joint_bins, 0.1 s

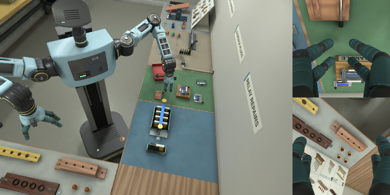R joints -6 124 24 119 -53 87 127, 368 -292 330, 0 0 -100, 0 100 0, 112, tips 19 -66 131, 19 66 131, -19 66 131, -19 -66 131. L joints 78 123 -104 133 -108 66 155, 243 473 73, 7 9 -99, -77 63 0, 25, tips 19 20 131, 19 -21 131, -19 -20 131, -19 20 131. Torso joints 741. Base. Camera 911 -114 1051, -53 32 -78, 47 88 4

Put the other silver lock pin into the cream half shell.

128 128 128 128 128 128 128 255 128 128 128 128 128 128 128 128 128 128 128 128 127 127 126 127 126 125 130 57 128 128 128 128 128 128 128 128 128 128 128 128 128 128 128 128
